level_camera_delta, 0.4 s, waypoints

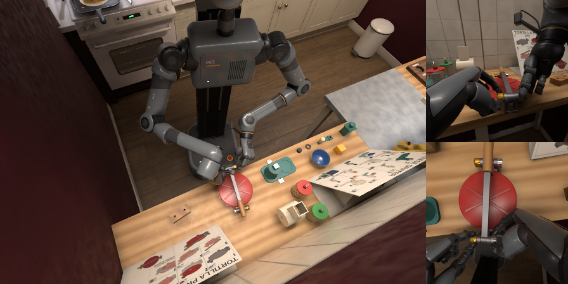R 90 1009 364, 38 58 72, -10 80 -59, 4, tips 17 34 123, 25 65 124, 6 44 69, -13 41 61. L 150 1012 385, -44 74 -51, -46 30 84, 3, tips 16 -35 123, 25 -64 124, 6 -45 63, -14 -43 57. Base. Camera 1070, 3 89 45, 100 -4 0

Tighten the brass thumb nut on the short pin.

R499503503440500485503t500498500i500502500m500500500r500500500 L502498497560499515504t500503499i500497500m500500501r500500500 B500500500
